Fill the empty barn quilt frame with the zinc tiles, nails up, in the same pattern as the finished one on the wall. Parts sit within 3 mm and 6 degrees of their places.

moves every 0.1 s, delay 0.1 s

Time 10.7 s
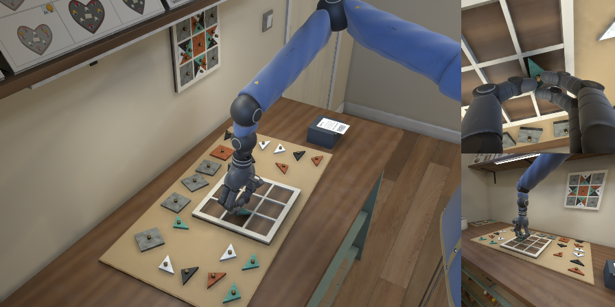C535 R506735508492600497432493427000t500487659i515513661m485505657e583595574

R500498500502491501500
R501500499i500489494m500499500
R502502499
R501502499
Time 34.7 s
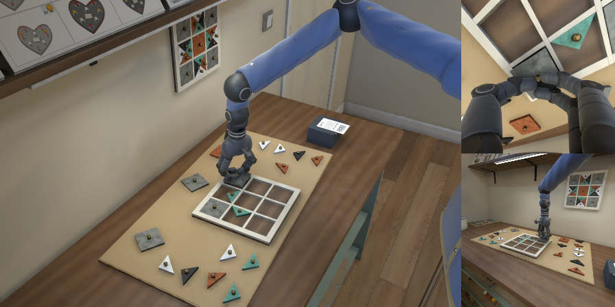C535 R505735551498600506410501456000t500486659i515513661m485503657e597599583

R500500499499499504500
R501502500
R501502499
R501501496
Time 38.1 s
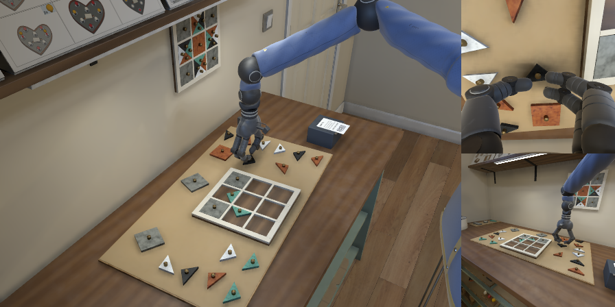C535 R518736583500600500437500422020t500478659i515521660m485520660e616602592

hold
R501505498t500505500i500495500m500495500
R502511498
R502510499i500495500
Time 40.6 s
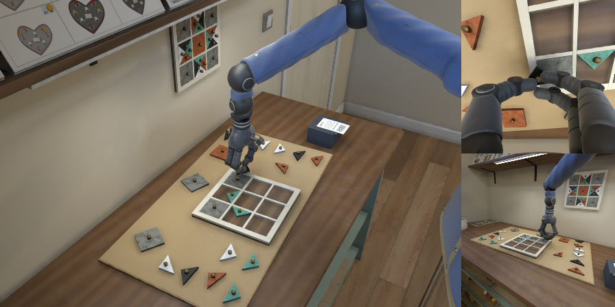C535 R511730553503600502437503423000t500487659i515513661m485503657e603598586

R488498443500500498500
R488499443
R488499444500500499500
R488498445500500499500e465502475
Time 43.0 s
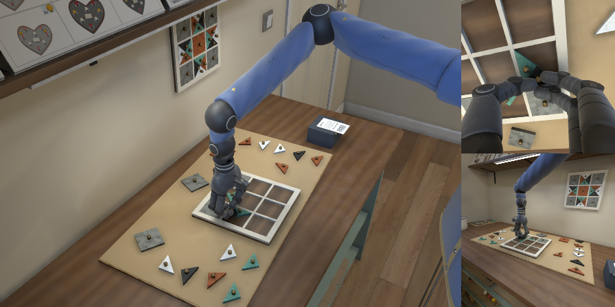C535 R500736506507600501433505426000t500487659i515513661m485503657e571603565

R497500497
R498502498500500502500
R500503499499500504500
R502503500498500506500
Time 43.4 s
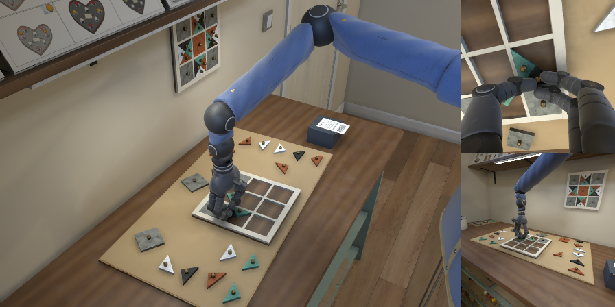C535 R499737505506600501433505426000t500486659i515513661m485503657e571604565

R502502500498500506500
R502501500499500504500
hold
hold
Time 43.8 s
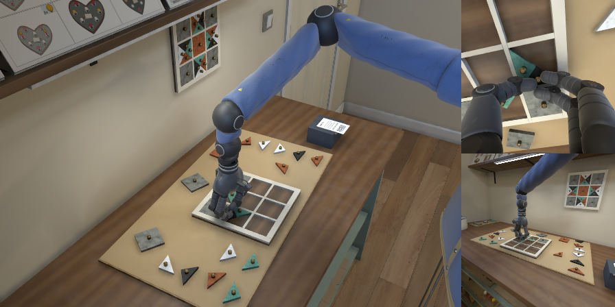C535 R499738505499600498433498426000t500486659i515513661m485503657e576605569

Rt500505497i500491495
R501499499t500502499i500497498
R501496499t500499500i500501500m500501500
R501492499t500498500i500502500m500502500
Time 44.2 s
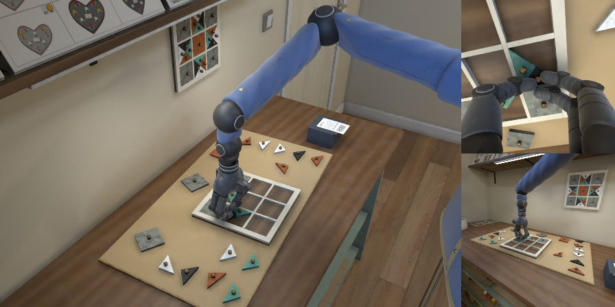C535 R499738505499600498433498426000t500486659i515513661m485503657e576605569

R501489499t500496500i500504500m500504500
R499487497t500494500i500506500m500510501
R492488490500499500500t500493500i500507500m500514502
R485490482500498500500i500505499m500513502
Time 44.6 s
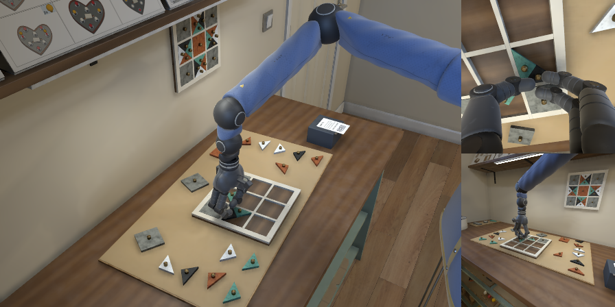C535 R499734505499600498433498426006t500483659i515516661m485507657e577603570

R477494473501497500500m500509502e474497477
R471497466501496500500e466499468
R468498463501495500500e465501465
R468499463501496500500e467506465
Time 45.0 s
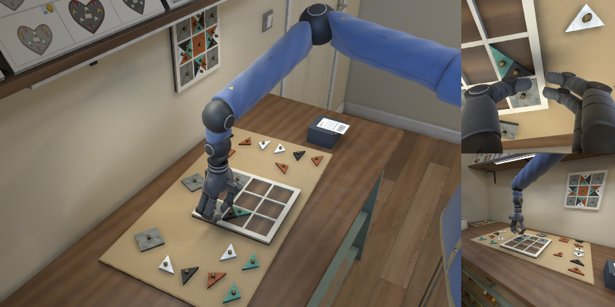C535 R490732495499600499436498423020t500478659i515521660m485519659e566602560

R468498463500496500500e468505463
R467498462500496500500i500499500e468504460
R467498462500496501500e471504461
R467499462501496501500e472504459
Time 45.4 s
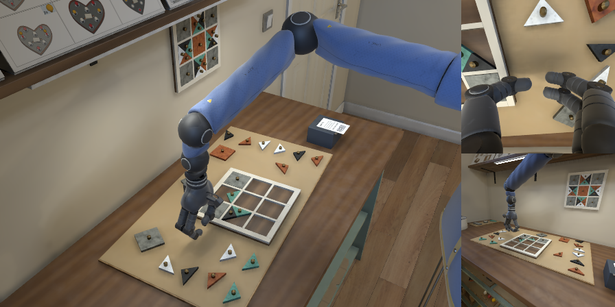C535 R476732480500600499441499419021t500477659i515521660m485520660e552603544

R467499462501496501500
R468498462501495501500
R470498465500496501500
R474499469500496500500
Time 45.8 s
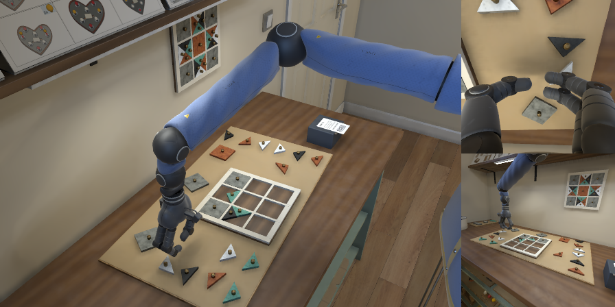C535 R461732464500600500446500416020t500477659i515520660m485520660e541604526

R481503478500496501500
R489506486501497501500
R496508494
R499507497e497506494
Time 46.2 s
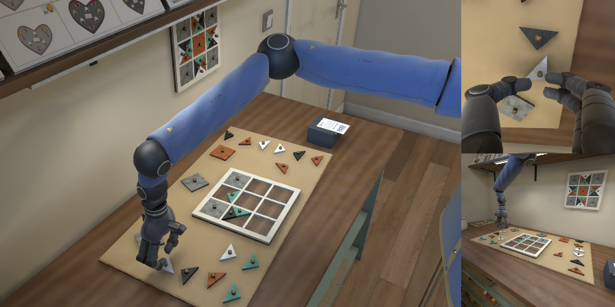C535 R453734454500600500451500413020t500477659i515520660m485520660e535607514

R501505499e499504498
Re499504498
R501500499
hold
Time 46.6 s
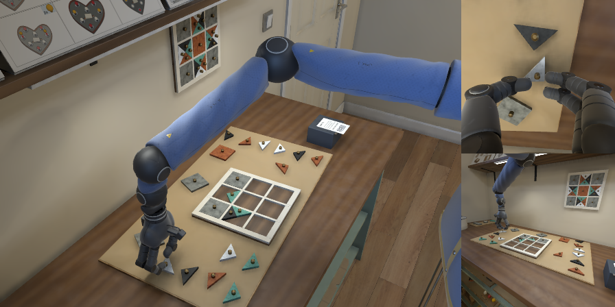C535 R452736454500600500451500413020t500477659i515520660m485520660e534608512

hold
hold
hold
R502506499t500506499i500495500m500495500
R502512500
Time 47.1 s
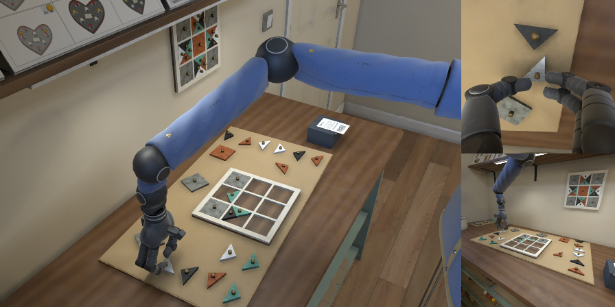C535 R452736454500600500451500413020t500477659i515520660m485520660e534608512

R502512500500499500500t500505500i500495500
R501506500t500503500i500495500m500495500
R501502499t500503500i500495500m500495500
hold
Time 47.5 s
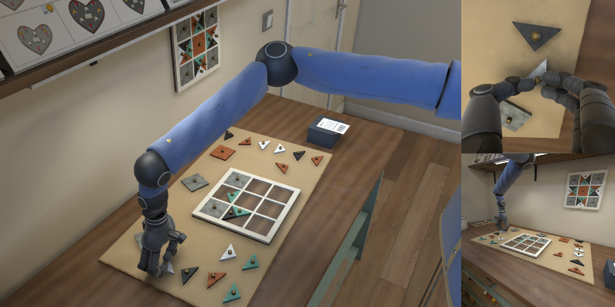C535 R452740454500600500452500412009t500483658i515515660m485515660e534611512

Rt500498500i500496500m500495500
Ri500501500m500495500
Rt500499500m500501500
Rt500503499i500499500m500500499
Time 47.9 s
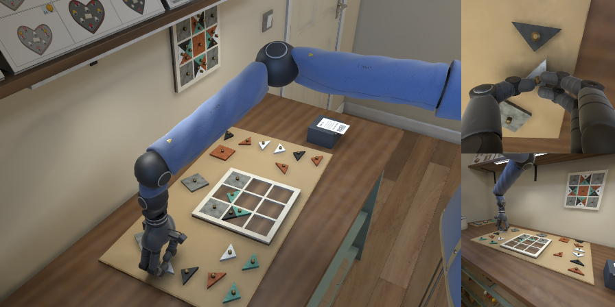C535 R452741454500600500452500412005t500483658i515512659m485509660e534611512

Rt500506499i500497500m500498498
Rt500507497i500495498m500495497
R501497499
R500493499t500507497i500493498
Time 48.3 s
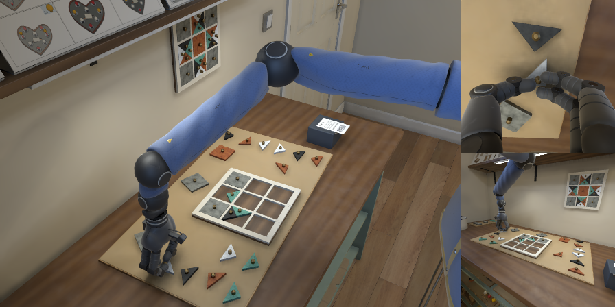C535 R452741454500600500452500412002t500485657i515513659m485507658e534611512

R500487499
R502482501t500505498e501489502
R509478509500497500500t500502499i500493497m500501501e505484511
R518477519500494500500t500501500i500494498m500502502e512484526
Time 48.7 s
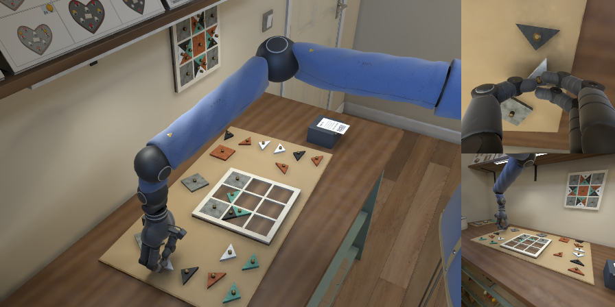C535 R453736455499600500452500412000t500487658i515513661m485505657e535608513

R526483530500493501500t500502499i500494497e518486537
R533493537499492501500e523489543
R535496540499491501500t500502499
R536498541500490500500
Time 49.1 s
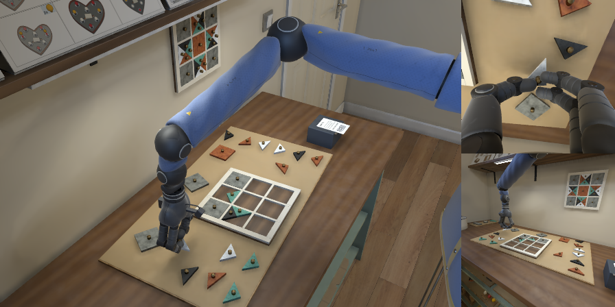C535 R464730468498600500462499407001t500486658i515512661m485507659e543600529

R536499541500490500500t500503498m500499499
R536499541500491500500t500504497i500493496e531495541
R537498542500491501500t500505497m500498499e534493541
R537498542500491501500t500504498m500499500e535495539
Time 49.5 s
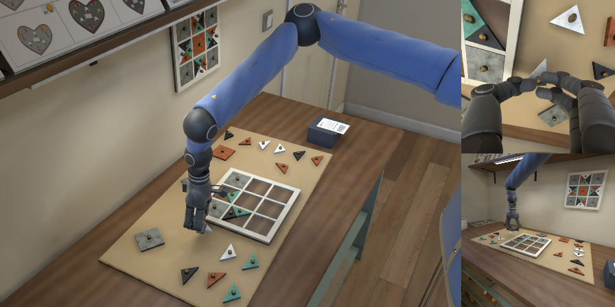C535 R479730487496600499476498403001t500486658i515512660m485506658e556597548

R536499542500491500500m500499500e537496538
R536499541500491500500t500503499i500498500m500499500e538498536
R536499541500491500500t500503499i500498500m500498499e540497535
R537499542500491501500t500504499i500498500m500497499e542496533
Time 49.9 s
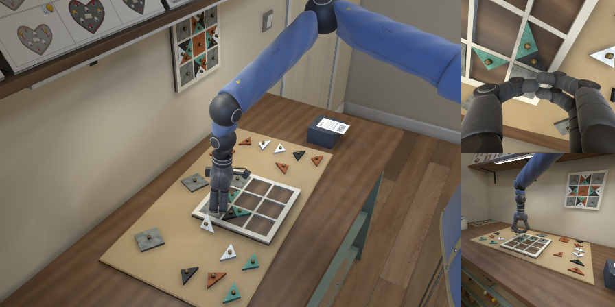C535 R494730505495600499489498401000t500490656i515506657m485505658e572594565

R536499541500490501500t500504498i500497499m500496499
R536498541500491501500i500497499
R524498527500494500500t500504498m500496499
Rt500502499i500498500m500498499
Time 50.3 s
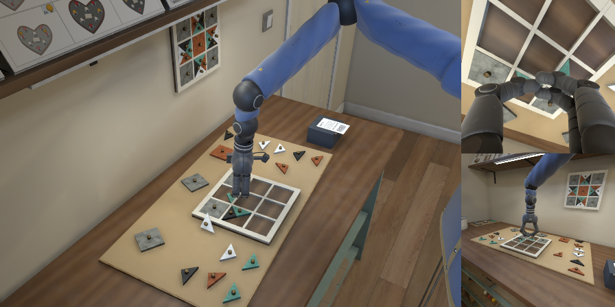C535 R509730523493600498502498400000t500492656i515505657m485504658e592593579

Rt500499502i500501502m500501501
R500499498500500500500
R500497498500502500500t500497501i500503501m500503501
R498495496501506499500t500493501i500508501m500508501
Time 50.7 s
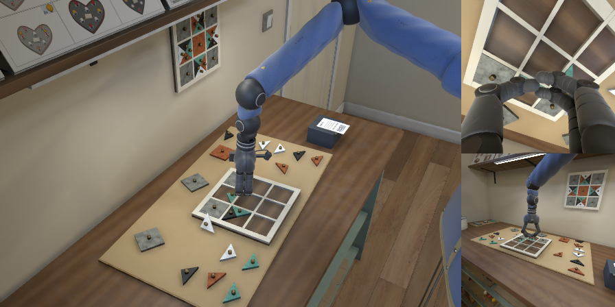C535 R510730524493600497503497400000t500491658i515505659m485505659e595593581

R494494492503510498500t500489501i500513501m500513501
R492495490503513498500t500489501i500513501m500514501
R490495488504515498500
R490494487504517497500t500497500m500505500
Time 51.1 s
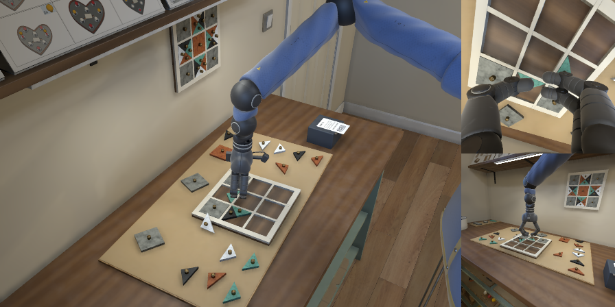C535 R507728521496600501488500401016t500480659i515518660m485518660e590592578

R489494486505519497500e471499479
R488494485505519498500e471497477
R487494483505518498500e470501476
R486495483506518498500e470502475
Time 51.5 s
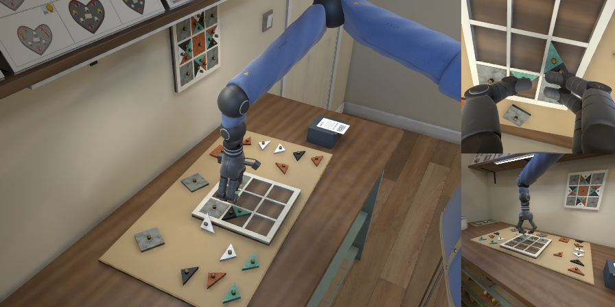C535 R502727515500600508462508408020t500478659i515521660m485521660e579591570

R484496482506519499500
R484498481506519499500
R485497481506518499500e469498468
R485497481507518500500e468488462
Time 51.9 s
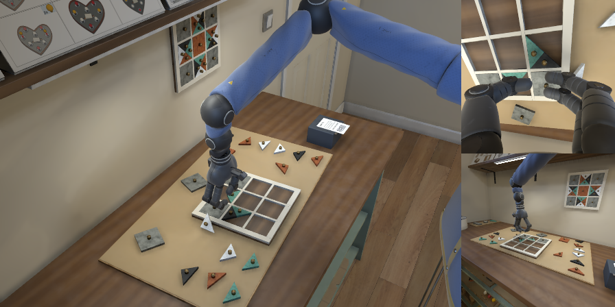C535 R496726508506599515438515423020t500478659i515521660m485521660e567592559

R484498481507518501500e470493463
R485500480507518501500e471493461
R485501483507518501500e472494460
R486501484507518501500e475502464
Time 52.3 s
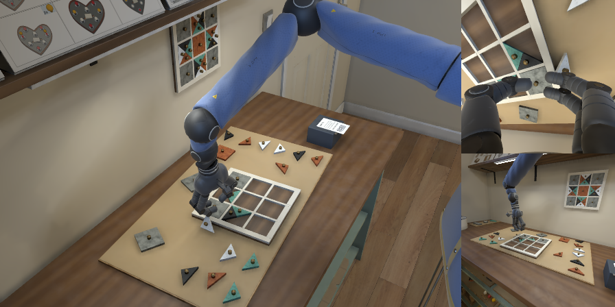C535 R489726501510597522420522444020t500478659i515521660m485521660e554588543

R487502485507518502500e477505465
R489503486508518502500e478500462
R490503487508517502500e479503463
R491504489508517502500e482507467
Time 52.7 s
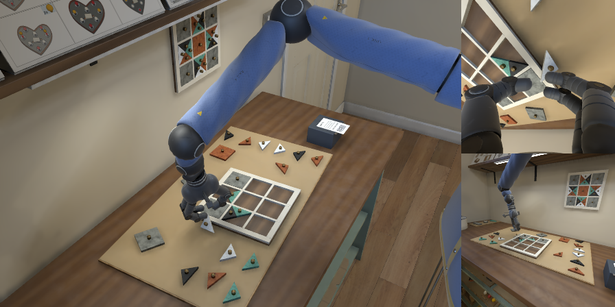C535 R483728495516594529408524470020t500478659i515521660m485521660e544587527

R493505491509517503500e483504465
R495506493509517504500e484506467
R496505494509517504500
R498506497509517504500
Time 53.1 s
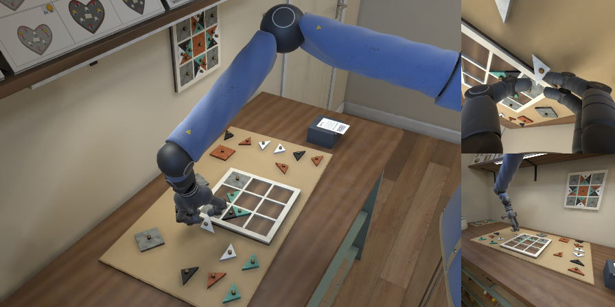C535 R480730492520591536403522498020t500478659i515521660m485521660e537587514

R499506498508515503500e489513476
R499506499508514503500e490506473
R500505499507511503500e492506478
R501504500506508503500e495509488
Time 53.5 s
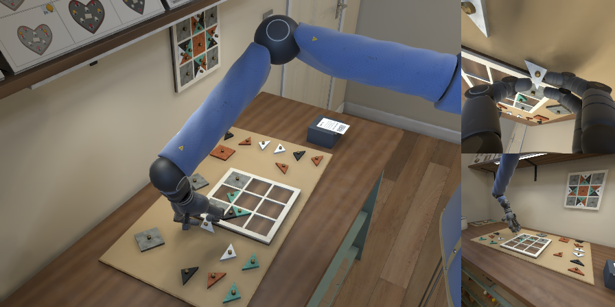C535 R480733492524588541404517522020t500478659i515521660m485521660e533591504

R502503501503505502500e497508494
R502501500
hold
hold
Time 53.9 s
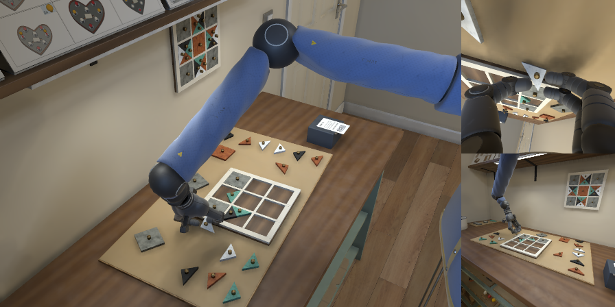C535 R480735493525587543405514528020t500478659i515521660m485521660e532593502

hold
hold
R501500499501500500500t500503500i500499500m500499500
R503504502502500499500t500507500i500495500m500495500
R506509503503500499500
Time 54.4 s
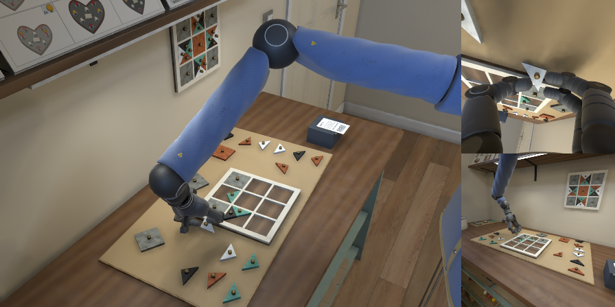C535 R480735493525587543405513528019t500479659i515520660m485520660e532593501

R505508503i500495500m500495500
R503505502501500500500t500503500i500495500m500495500
R502501501t500503500i500495500m500495500
Rt500498500i500495500m500495500
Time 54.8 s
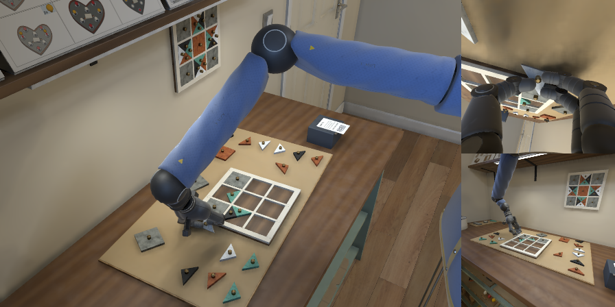C535 R482738494526585545405514529007t500485659i515514660m485514660e531596500

Ri500500501m500495500
Rm500495500
Rt500502499i500499499m500501500
Rt500505498i500497498m500499499
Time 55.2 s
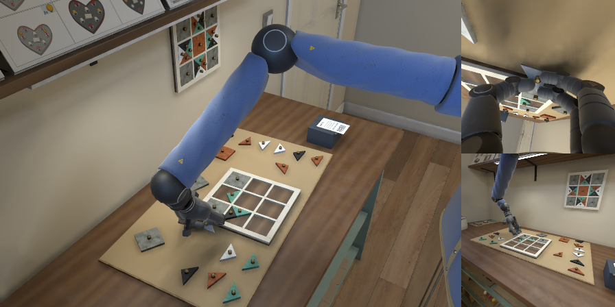C535 R482738494526585545405514529005t500483658i515512660m485508659e531596501

Rt500508497i500494498m500498498
Rt500507496i500493497m500496498
R501496500
R500492499t500507496i500492497
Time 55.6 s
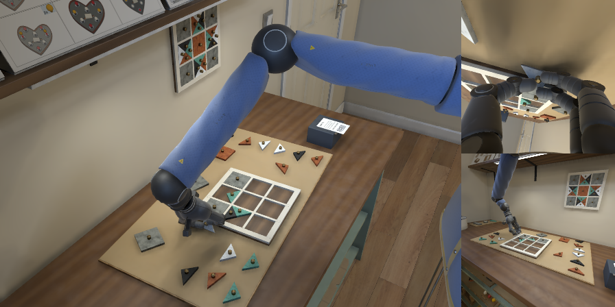C535 R482738494526585545405514529002t500486658i515513660m485506658e531596501

R500486499t500507497
R502482500500499500500t500504498i500493497m500501501
R509482509495496499500t500502499i500494497m500502501
R518485517491492499500e517480539
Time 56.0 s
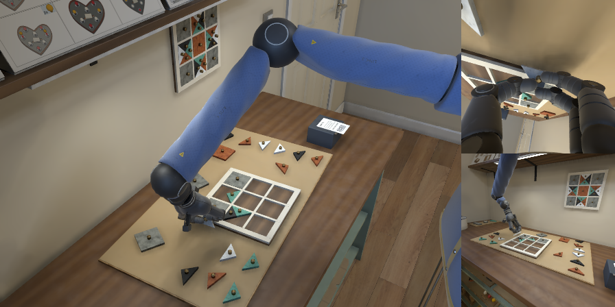C535 R482733495525586545405514527000t500486658i515513661m485505657e532592502

R521490522490491499500e521480544
R521496521491492499500t500504498i500493497
R519498520492493499500m500499500
R518499519492493499500t500505497i500492496
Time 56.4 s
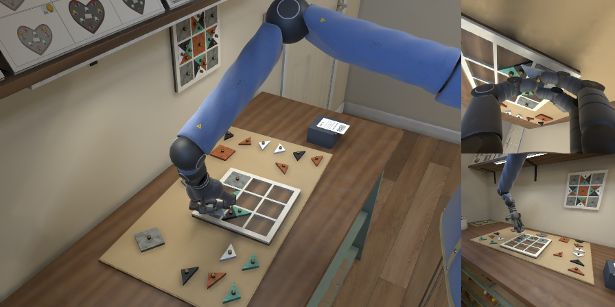C535 R490730504521591536402518513001t500486658i515513661m485507658e541584519

R519498519492493500500t500506496m500498499
R520498520492492500500t500507496i500491495m500498499
R520498520492492500500e527501541
R520498520492492500500t500507497e529508543
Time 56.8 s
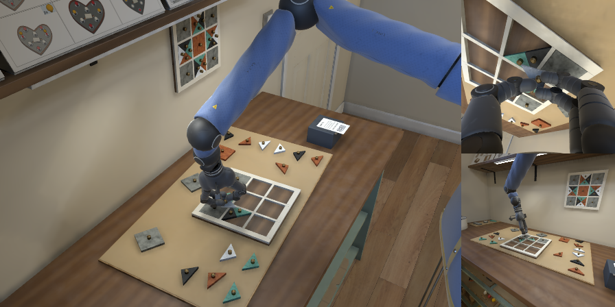C535 R498730512518594528402519499000t500486658i515513661m485505657e551580536

R520498520493493501500i500490495m500499500e531508542
R520499520493493501500
R520499520493492500500e533507538
R519498520492492500500m500499500e536513540
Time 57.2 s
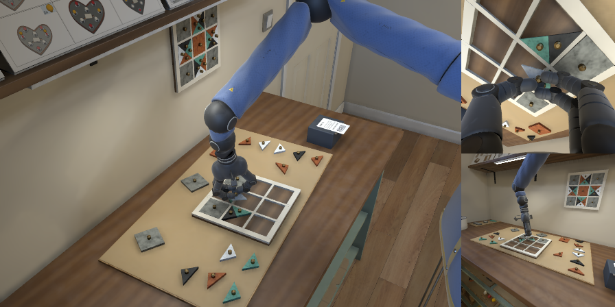C535 R506730521514597520402517487000t500487659i515513661m485504657e564582553

R519498520493492501500t500507496i500489494e538513539
R520499520493492502500m500499500e539515537
R520499520493492502500e540517535
R520499520493492501500e540515532
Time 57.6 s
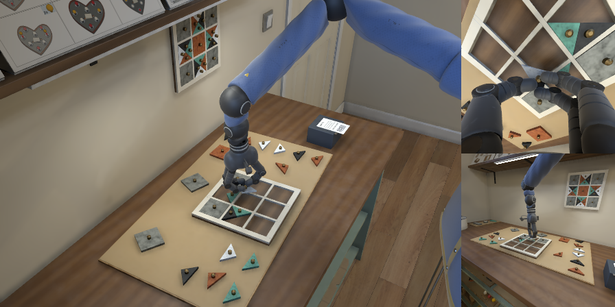C535 R514730530510599511405513473000t500487659i515513661m485503657e580586569

R518498518493492502500e538511527
R516498517494492502500i500488494e538514526
R516498516494492502500e537518524
R516500516493492502500e537517522
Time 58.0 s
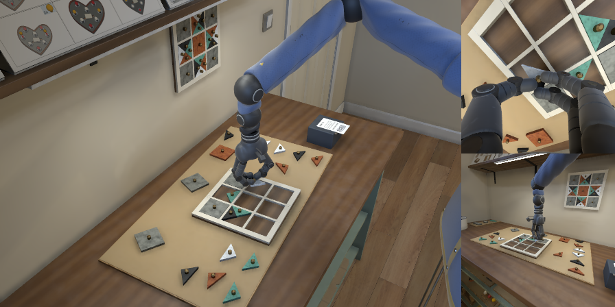C535 R521730539507600502408507461000t500487659i515513661m485503657e597591582

R514502514492491503500e534513518
R511505511492490504500e529510514
R507507506495493503500e517508508
R503507501e505509503
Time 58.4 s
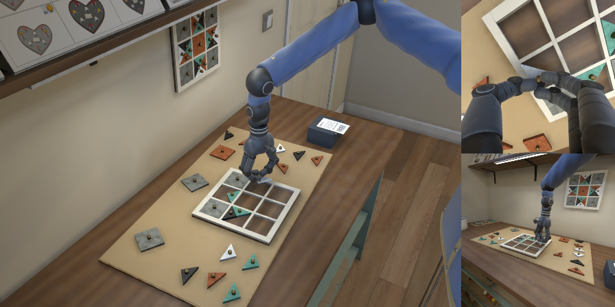C535 R526732544503600492414498448000t500487659i515513661m485503657e611596590

R500506499t500506497i500489494e497507499
R500503499t500504498i500491495m500502501
Rt500503499i500492496m500503502
R501498499
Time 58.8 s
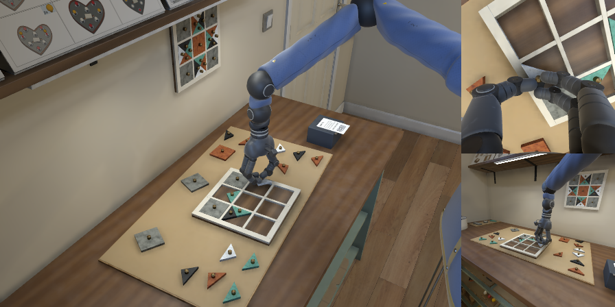C535 R526735545503600491415498448000t500486659i515513661m485504657e612598590

hold
Rt500504498
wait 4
R501498498
hold
hold
